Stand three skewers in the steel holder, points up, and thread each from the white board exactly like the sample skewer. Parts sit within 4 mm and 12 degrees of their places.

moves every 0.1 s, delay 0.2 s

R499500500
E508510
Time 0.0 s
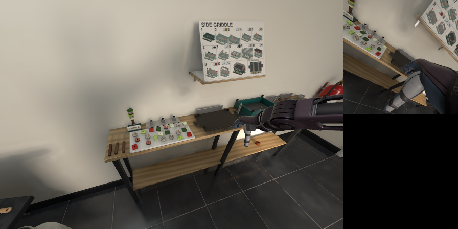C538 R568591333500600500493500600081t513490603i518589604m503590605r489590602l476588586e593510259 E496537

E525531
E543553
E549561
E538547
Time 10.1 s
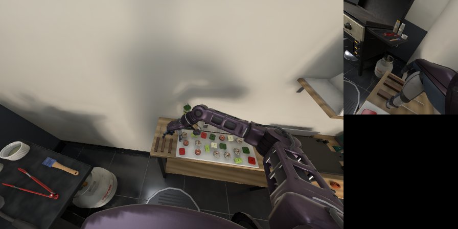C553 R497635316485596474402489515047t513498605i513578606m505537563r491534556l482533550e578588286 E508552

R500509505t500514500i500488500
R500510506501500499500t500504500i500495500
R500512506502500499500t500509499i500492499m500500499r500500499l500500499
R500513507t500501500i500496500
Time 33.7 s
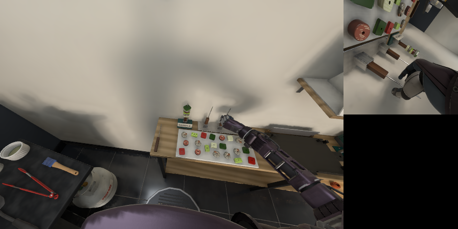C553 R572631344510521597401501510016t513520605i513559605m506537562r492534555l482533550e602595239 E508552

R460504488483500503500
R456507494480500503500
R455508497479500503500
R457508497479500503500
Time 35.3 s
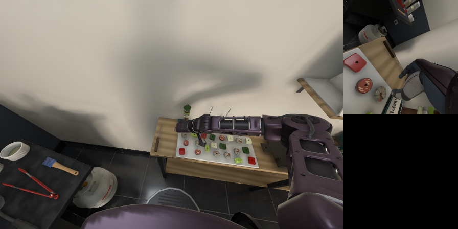C553 R509644330503594533401498512019t513517605i513562605m506537562r492534555l482533550e583571290 E508552

R456509498480501503500
R456509497480501503500
R461508496482500503500
R468506497485500503500
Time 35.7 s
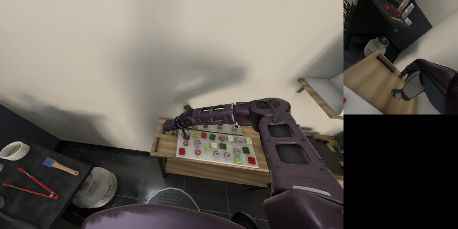C553 R491648329499600506401498513019t513517605i513562605m506537562r492534555l482533550e565569300 E508552

R479504498491500502500
R489502498495501501500
R496500499
hold
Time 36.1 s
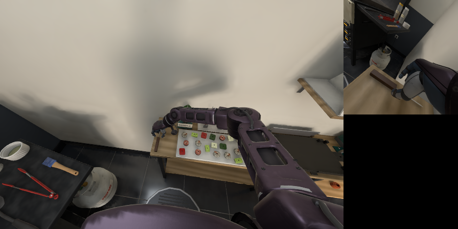C553 R479651328496599485401498514019t513517605i513562605m506537562r492534555l482533550e553580301 E508552

hold
hold
R499500499
hold
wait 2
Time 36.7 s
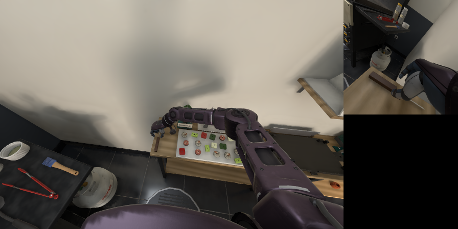C553 R477651328495598483401498515019t513517605i513562605m506537562r492534555l482533550e552580301 E508552

hold
R500500499
hold
hold
R499500499
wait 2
R499506499500499500500
R499513499
R499516499
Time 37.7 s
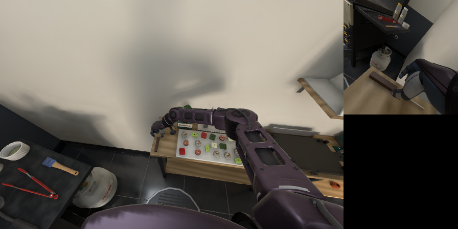C553 R478651328495598483401498514019t513517605i513562605m506537562r492534555l482533550e552580301 E508552

R499515499
R499514498
R499512499t500506500i500495500
R499507499
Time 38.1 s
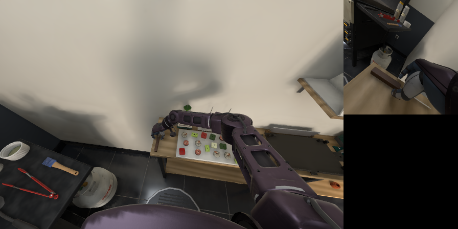C553 R477657327495598483401498514019t513517605i513562605m506537562r492534555l482533550e550585299 E508552

Rt500506500i500495500
Rt500505500i500495500
R500499500t500504500i500495500
Rt500504500i500495500e499497502
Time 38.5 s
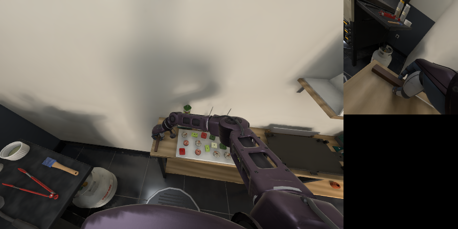C553 R477660327495598483401498514011t513523605i513557605m506537562r492534555l482533550e549587298 E508552

Rt500505500i501495500
R499500499t500501500i500498500
Rt500506498i501494498m500500499
Rt501511496i502489496m500500497r500500497l501500498
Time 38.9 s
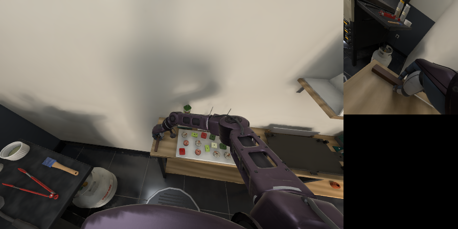C553 R478660327495598483401498514006t513527605i513552606m506537562r492534555l482533550e549587298 E508552

Rt501514495i502487495
Rm500500497
Ri502487495m500500497r500500498l501500498
Rr500500498
R499493499t502519493i503481493m500500497r500500498l500500498
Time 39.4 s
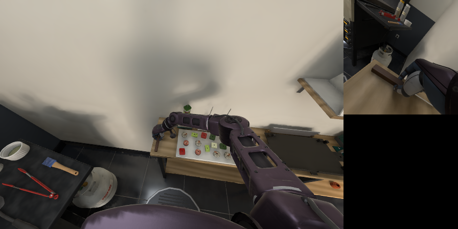C553 R478660327495598483401498514004t513528604i513551605m506537559r492534553l483533548e549587298 E508552

R499482499t503522491i504479491r500500498l500500498
R505472499503499500500m500500497r499500498
R514466497506499500500r499500498l500501498
R528469493510498499500m500500498r500501498e538462503
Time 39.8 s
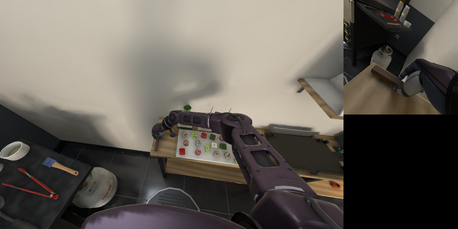C553 R478656327495598483401498514004t513528604i513551605m506537556r492534550l483533545e550585299 E508552

R543478489515498498500m500501498e545459498
R552487487518498498500e548461491
R554491486520497499500e548469484
R553491486519497499500r499501499l500501499e551485474
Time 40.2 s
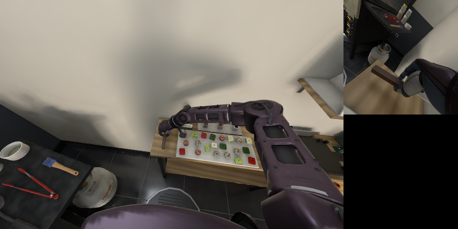C553 R491645325497600500401497511004t513528604i513551605m506538553r492535548l482534544e564571300 E508552

R553491486519497498500
R553491487520497498500
R553492487521497498500
R553492489520497498500
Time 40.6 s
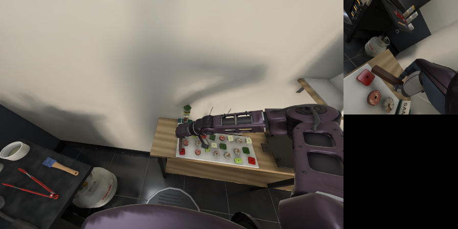C553 R513642321498596527400496506004t513528604i513551605m506538553r491535547l482535543e585564290 E508552

R553492491520497498500
R552492494520497498500
R552493497520497498500
R551493501520499498500
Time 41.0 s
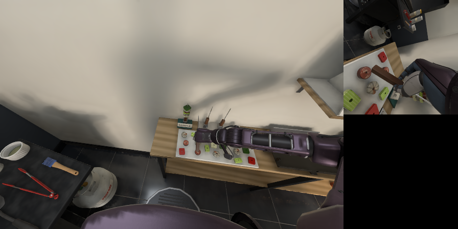C553 R534638318498585553400497501004t513528604i513551605m506538553r491536547l482535543e604565269 E508552

R549494505519501498500
R547494508519503498500
R547494512520504498500
R548494514520504498500
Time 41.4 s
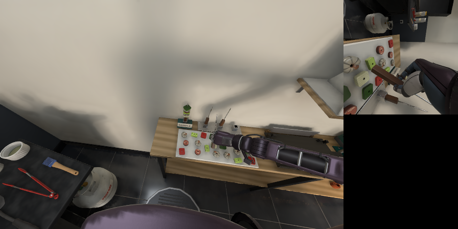C553 R555635320499568574400499500004t513528604i513551605m506538553r491536547l482535543e612564250 E508552

R547494517520504498500
R546493520520504499500
R546494522520504499500
R543495524519504499500
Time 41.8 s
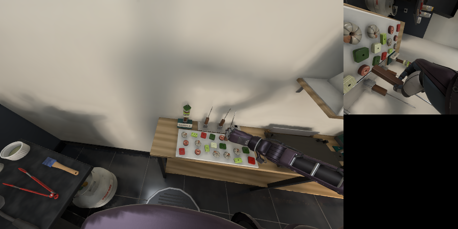C553 R574632326505545589400501505004t513528604i513551605m506538553r491536547l482535543e613569238 E508552

R539498527518504499500e494515517
R529502528513503499500e492517522
R517505528507502499500
R506506520
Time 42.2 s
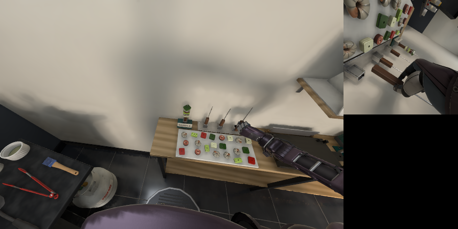C553 R591629336510521597400500510004t513528604i513551605m506538553r491536547l482535543e611574240 E508552

R501503510
hold
hold
hold
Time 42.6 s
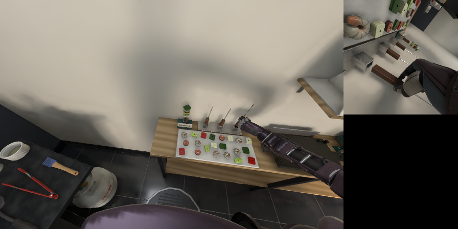C553 R595631343511518598401500511004t513528604i513551605m506538553r491536547l482535543e609579247 E508552

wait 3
R499500500
R500502500500501501500
R500504501500501502500
R500504501
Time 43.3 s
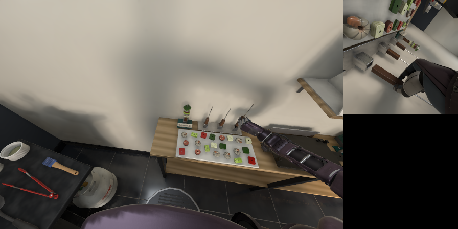C553 R595631343511518598401500511004t513528604i513551605m506538553r491536547l482535543e609579247 E508552

R500504500
R499504499
R499505499
R498505500
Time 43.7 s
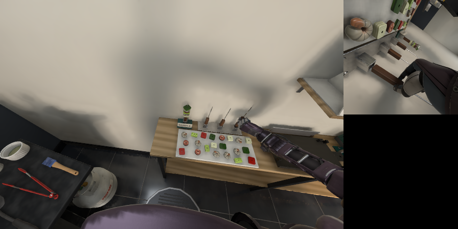C553 R595633343511518598401498512004t513528604i513551605m506538553r491536547l482535543e608580248 E508552

R499504500
R499502500
hold
hold
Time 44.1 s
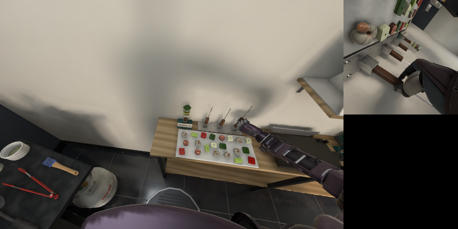C553 R595635343511518598401498512004t513528604i513551605m506538553r491536547l482535543e607582249 E508552

R499507499
R499514499
R499518500
R499516500
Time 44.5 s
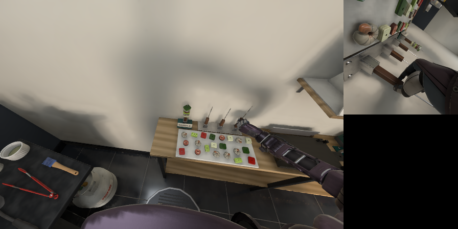C553 R595636343511518598401498512004t513528604i513551605m506538553r491536547l482535543e607582249 E508552

R498510500
R499504500
hold
R499500500499500500500
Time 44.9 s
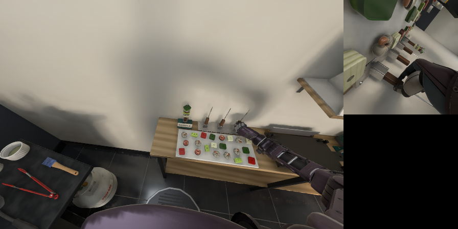C553 R595643343511518598401498512004t513528604i513551605m506538553r491536547l482535543e604587251 E508552

hold
hold
Rt502511496i502489496
R499500500500499500500t500499500i500499500
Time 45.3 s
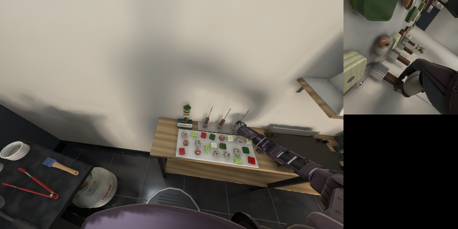C553 R595643343511519598401498512004t513528604i513551605m506538553r491536547l482535543e604587251 E508552

Rt500498500i500502500
R499499498t500496500i500504500
R498494488t501492500i500509500m500500502r500500501l500500501
R497488476500500501500t501498500i500502500m500501503r500499504l500498502
R498485467497501504500t500489500i500511500m500498506r500499503l500498504
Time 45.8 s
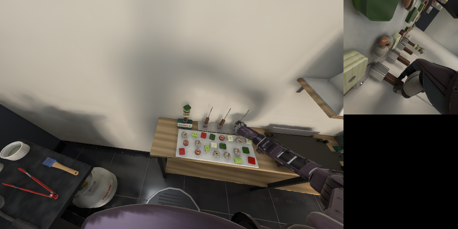C553 R595643343510519598401498511008t512525604i513553605m506538553r491536547l482535543e604587251 E508552

R500485465494501508500t500489500i500510500m499498506r500499505l500500503
R502489469491501513500i500510500m499499506l501500502
R504492473489501516500r500499504l501500501
R505494476488502516500r500500502l500500501
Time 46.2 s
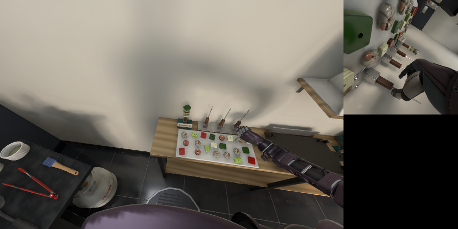C553 R595638332511523597401493512023t513515604i513564606m506536558r491534551l482533546e610580241 E508552

R506495476488502516500m500500501r500500502l500500501
R506495476488502517500l500500501
R506495477489501517500l501499502
R505496480489501517500l500500501
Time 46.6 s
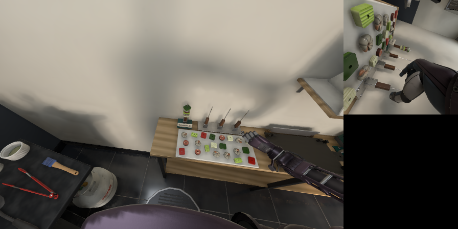C553 R597636321506540591405474518030t513510604i513569606m505537562r491534555l482533548e612573235 E508552

R504498483488502516500l500500501
R503499486487502516500
R501500490488502516500
R499501494488504515500
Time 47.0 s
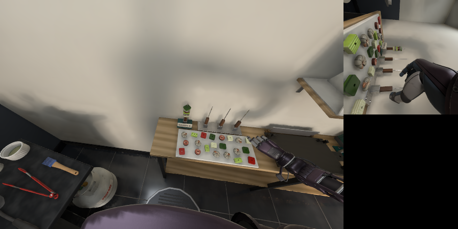C553 R599635313497555584414456526030t513510604i513569606m505537562r491534556l482533549e614568231 E508552

R498502497487506513500
R497502500486508511500
R496503502486510510500
R496503504486511509500
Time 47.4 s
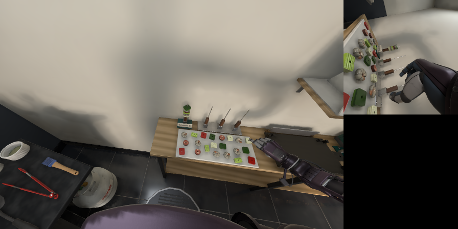C553 R599636309488567573426445539030t513510604i513569606m505537562r491534556l482533550e614567230 E508552

R495504505485511509500
R495504507485511508500
R494505509485511508500
R493505511485511508500
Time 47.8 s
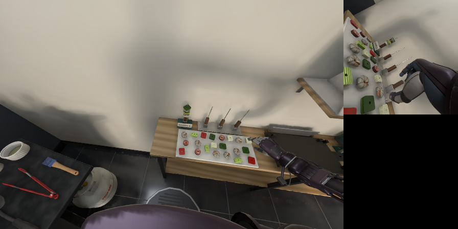C553 R598638310488579560441445559030t513510604i513569606m505537562r491534556l482533550e614565229 E508552

R492506512485511509500
R492506514485511509500
R492507514485511509500
R493508515485511508500
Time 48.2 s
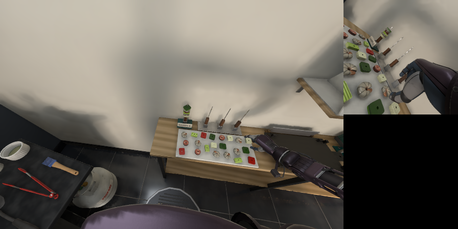C553 R596640314486588544458454578030t513510604i513569606m505537562r491534556l482533550e614565231 E508552

R492508515485511508500
R492508515485511508500
R491507515485511509500
R492508515485512509500
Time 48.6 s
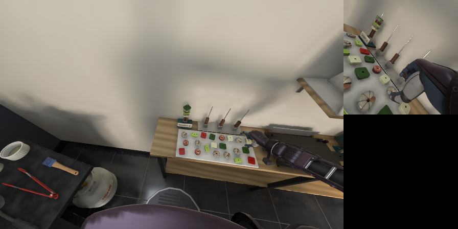C553 R593644319480594528475468591030t513510604i513569606m505537562r491534556l482533550e614567237 E508552

R493508514485511508500
R493507512487510507500
R495505511489508506500
R496504507492506504500
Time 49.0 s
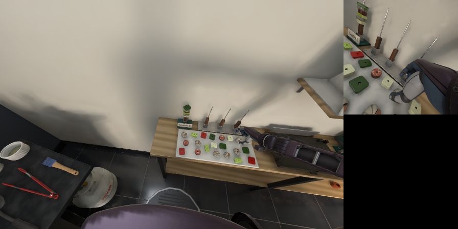C553 R590648324471595511493486599030t513510604i513569606m505537562r491534556l482533550e612563250 E508552

R497501503496503502500
R498500500
hold
R499500500500500500500
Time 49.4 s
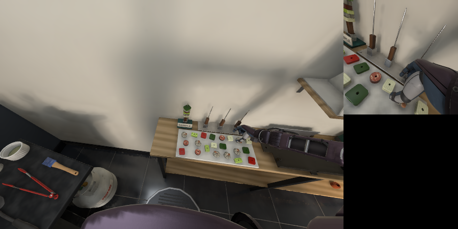C553 R588649327466594503502497600030t513510604i513569606m505537562r491534556l482533550e609560259 E508552

hold
hold
R499499499
hold
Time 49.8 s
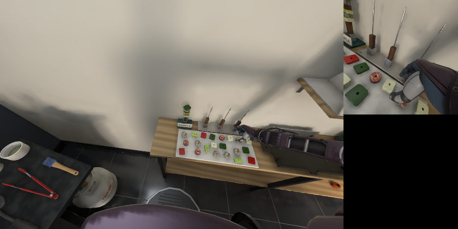C553 R588649327466594503503498600030t513510604i513569606m505537562r491534556l482533550e609560259 E508552

hold
hold
R491507500
R485515501
R486519501
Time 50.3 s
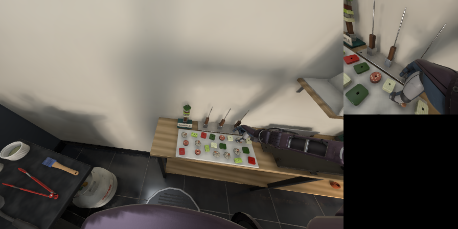C553 R588649327466594503502498600030t513510604i513569606m505537562r491534556l482533550e609560259 E508552

R492517501t500505500i500495500
R497511500
R499505499500499500500t500505500i500495500
Rt500504500i500495500
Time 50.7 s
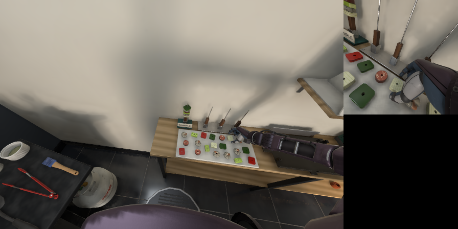C553 R584656328466594503502498600029t513511604i513568606m505537562r491534556l482533550e608566260 E508552

Rt500504500i500494500
Rt500504500i500494500
Rt500504500i500494500
Rt500501500i500497499
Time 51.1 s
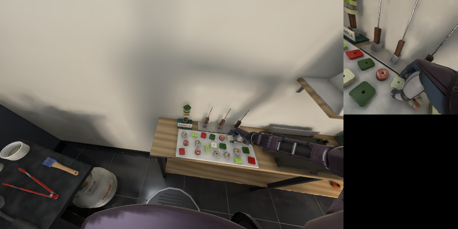C553 R584657328466594503501498600020t513516604i513561606m505537562r491534556l482533550e608567260 E508552

Rt500506499i500493498m500500499r500500499l501500499
Rt500509498i501491497m500500497r500500497l501500498
Ri501492498
Rt500510498i501491498m500500497l501500498
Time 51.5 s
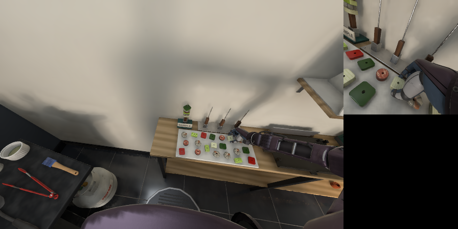C553 R584657328466594503501498600018t513517605i513558605m505537562r491534555l482533549e608567260 E508552

R499492500m500500497r500500498l501500498
R498481500r500500498
R494468501500503500500m500500497r500500498l500500498
R487459503500509500500
